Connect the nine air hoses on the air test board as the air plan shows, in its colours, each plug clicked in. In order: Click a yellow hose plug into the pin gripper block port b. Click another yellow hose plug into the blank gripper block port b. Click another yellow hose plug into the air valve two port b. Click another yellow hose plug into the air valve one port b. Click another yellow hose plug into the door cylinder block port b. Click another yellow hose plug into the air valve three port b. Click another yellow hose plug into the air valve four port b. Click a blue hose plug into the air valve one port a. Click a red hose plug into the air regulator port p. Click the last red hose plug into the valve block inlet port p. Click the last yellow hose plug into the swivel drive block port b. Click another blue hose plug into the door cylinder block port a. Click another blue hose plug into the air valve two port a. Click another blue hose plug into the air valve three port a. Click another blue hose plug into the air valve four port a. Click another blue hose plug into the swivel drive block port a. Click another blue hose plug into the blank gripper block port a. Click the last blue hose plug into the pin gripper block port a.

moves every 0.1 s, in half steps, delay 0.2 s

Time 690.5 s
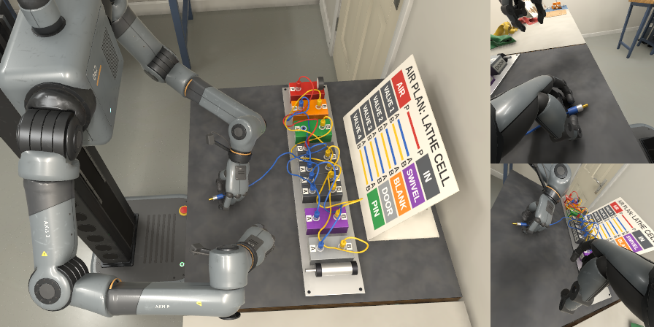C558 R495755346500600500554500584039t517508615i527584617m506544575r487540566e399716318 L471785400453588497474490596014t518475607i526433609m506457575r487460566e428736487

L500500502
Li500499501r500500501
L500500500
hold
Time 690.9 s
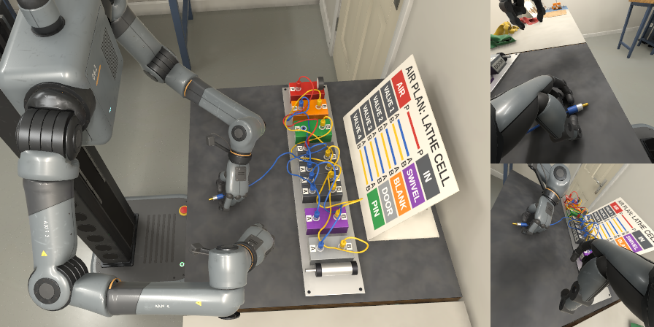C558 R495755346500600500554500584039t517508615i527584617m506544575r487540566e399716318 L471786400453588497474490596014t518475607i526433609m506457575r487460566e428736487

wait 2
L500498500t500496500i500504500
L500496500t499495500i499505500
L500496500
Li500505500
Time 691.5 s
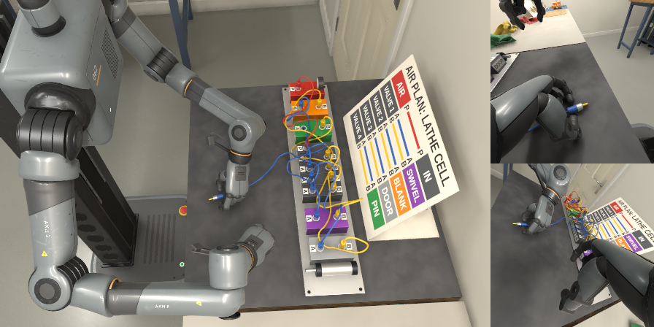C558 R495755346500600500554500584039t517508615i527584617m506544575r487540566e399716318 L471785400453588497474490596011t518473607i526435609m506457575r487460567e428736487

Li499505500
Lt500499500i499505500
Lt500498500i499505500
Lt500497500i500501500
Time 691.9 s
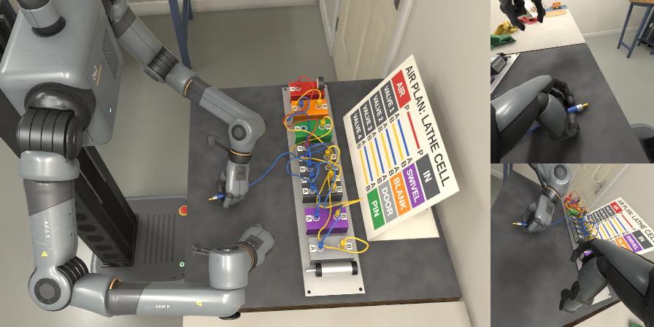C558 R495755346500600500554500584039t517508615i527584617m506544575r487540566e399716318 L471785400453588497474490596004t517470607i525441609m506457575r487460567e429736487

Lt501497499i500504498r500500499
Lt502488494i499511492m500500498r500500497
Lt504481490i499518487m500500497
Lt504479489i499519486r500500497
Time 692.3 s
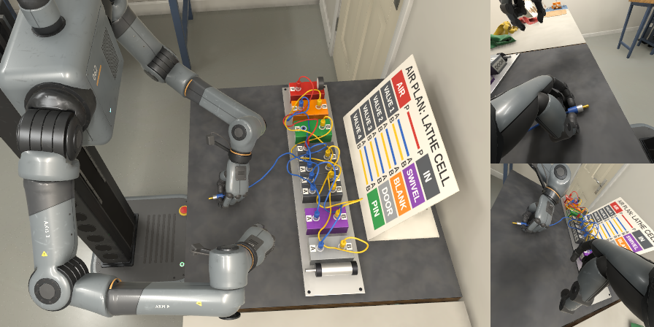C558 R495755346500600500554500584039t517508615i527584617m506544575r487540566e399716318 L471785400453588497474490596002t517468607i525443609m506457575r487460567e429736487

Lt504478489i498521485m500500497r500500497
Lt504482491i499518488m500500497r500500497
Lt503486494i499515491m500500497r500500497
Lt503490495i499511493m500500497r500500497
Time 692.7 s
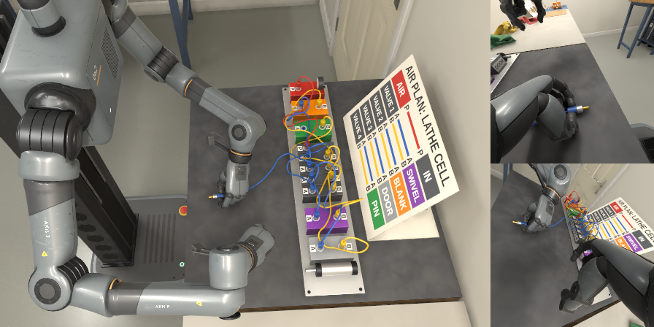C558 R495755346500600500554500584039t517508615i527584617m506544575r487540566e399716318 L471785400453588497474490596000t516467607i525444609m506456571r487460563e429736487

L500498500m500500497
L502482502500502498500m500500497r500499497
L504462506500500496500
L510448512502498486500m500500497
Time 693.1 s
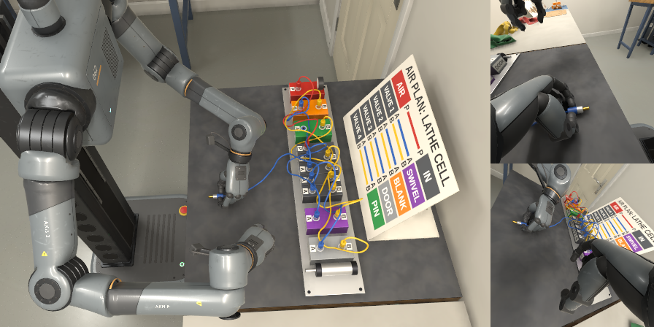C558 R495755346500600500554500584039t517508615i527584617m506544575r487540566e399716318 L471784400453588497474490596000t516467607i525444609m506456567r487460559e429736488

L517444519503496476500t503489495i499512492m500499498r500499499
L525444527503496470500t504486494i499514491
L531446535503496466500t504484492i499516489m500499499r500499499
L535450539505496464500t504482491i498518487
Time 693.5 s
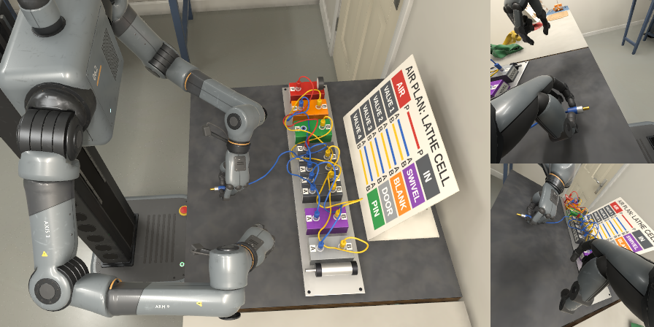C558 R495755346500600500554500584039t517508615i527584617m506544575r487540566e399716318 L475773403465594497471492595001t516467607i525444609m506456564r487458557e429735494

L537456541505496466500t505480489i499520485
L538462543505496466500t505478487i498521483r500499500
L538468545505496466500t505480489i498520485
L538472545505496466500t504484492i499516488m500499499r500499499
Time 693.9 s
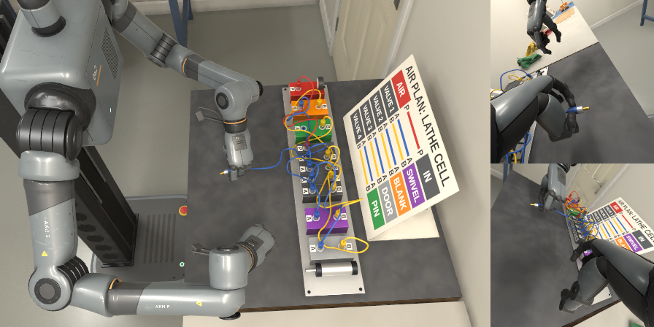C558 R495755346500600500554500584039t517508615i527584617m506544575r487540566e399716318 L483763412491600499467498594001t516467607i525444610m506455563r486458556e428734504

L540474545505496464500t504488494i499513491m500499498
L538476545505496464500t503490495i499511492m500500499
L538478545505496466500
L538482545505496466500m500500501
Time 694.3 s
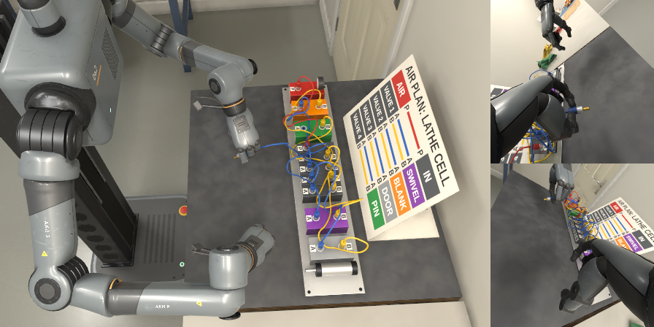C558 R495755346500600500554500584039t517508615i527584617m506544575r487540566e399716318 L493757422518598503464504593002t516467607i525444610m506454562r486457556e425732512

L538484545505496464500
L538484545503496464500
L538486543503496466500
L538486543505496466500
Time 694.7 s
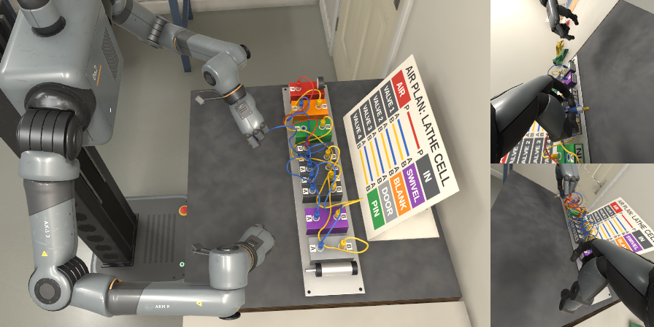C558 R495755346500600500554500584039t517508615i527584617m506544575r487540566e399716318 L502753432543590507462511592002t516467607i525444609m506454563r486457555e420730519

L538486543505494464500i499511493r500500501
L537488541505496464500
L537490539505496464500t504489495i499512492e460512495
L539492537505496464500i499511492e451524476
